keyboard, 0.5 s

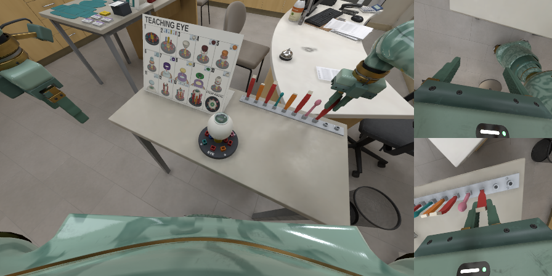R 458 372 362, 1 100 0, 89 0 -45, 17. L -348 257 237, 0 100 -1, 89 -1 -45, 96. Base. Camera 478, 0 86 52, 100 0 0

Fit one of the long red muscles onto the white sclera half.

R> a40 r23 s34 q11 x17
